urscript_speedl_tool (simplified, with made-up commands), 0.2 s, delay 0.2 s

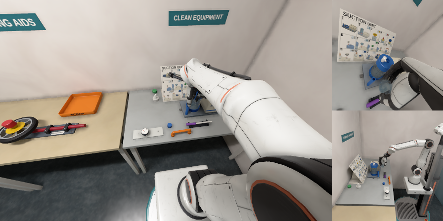R 165 475 514, -1 100 -1, 60 2 80, 43, tips 22 34 176, 34 98 178, 9 98 178, -15 60 80, -31 60 72. Base. Camera 691, 0 74 68, 100 0 0

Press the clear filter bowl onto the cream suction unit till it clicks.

speedl(in_tool([-0.073, 0.228, -0.039, 0.00, 0.00, 0.00]), a=5)
rq_move(203)
set_thumb([0.000, 0.000, 0.000])
set_index([0.000, 0.000, 0.000])
set_middle([0.000, 0.000, 0.000])
set_ring([0.000, 0.000, 0.000])
set_little([0.000, 0.000, 0.000])
set_base([0.000, 0.000, 0.00])
